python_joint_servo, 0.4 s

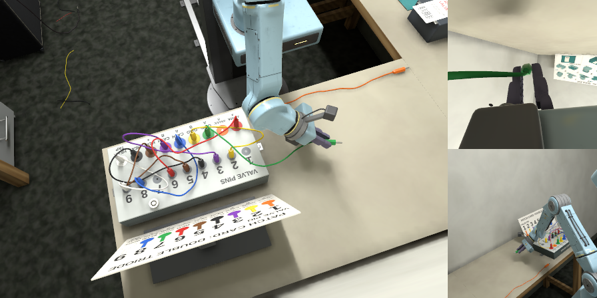R joints 20 41 3 106 60 62 8, 622 -17 91, 42 71 -56, -91 34 -24, 13. Torso joints 453. Camera 871 -313 780, -42 7 -91, 30 95 -7
arm.servo_j([0.352, 0.709, 0.058, 1.844, 1.054, 1.089, 0.136])
arm.gripper.move(0.013)
torso.move(0.453)

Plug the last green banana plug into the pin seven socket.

arm.servo_j([0.536, 0.485, 0.078, 1.950, 1.001, 1.052, -0.385])
arm.gripper.move(0.000)
